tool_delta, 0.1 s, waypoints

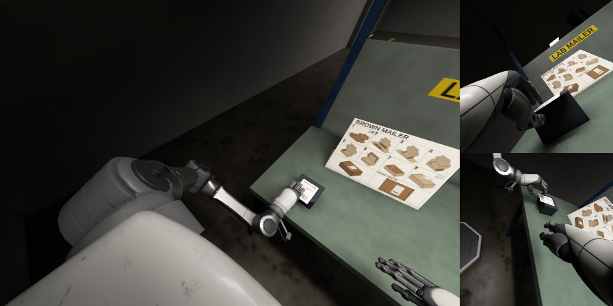R 467 568 -26, 2 99 -14, -15 14 98, 39, tips 30 105 101, 29 155 104, 5 165 110, -19 156 105. L 307 635 358, 60 56 57, -40 83 -39, 29, tips 15 -28 134, 25 -74 135, 7 -74 135, -11 -75 132. Base. Camera 1565, 0 72 70, 100 0 0

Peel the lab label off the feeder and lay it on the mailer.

R500499500500500499501t499500501i499499501m500500500r500501499 L500500500500499499490t501495500i500505500m500504500r500506500 B500500500
